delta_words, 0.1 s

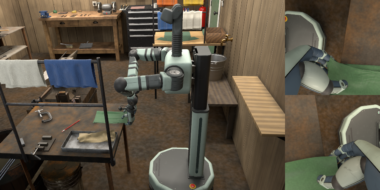R -163 994 1569, -71 62 -33, 56 78 26, 33, tips 13 16 104, 18 62 105, 4 62 105, -10 63 102. L -173 994 1466, -63 62 48, -49 -79 38, 33, tips 13 -16 105, 17 -62 106, 3 -63 105, -11 -63 102. Base. Camera 1724, -2 47 88, 100 4 0

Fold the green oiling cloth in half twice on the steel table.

R right 1 up 5 near 4 tipaway 0 close 2t500501500i500498500m500500500r500498500 L right 1 up 5 away 3 tipaway 0 close 4t500497500i500503500m500501500r500503500 B500500500
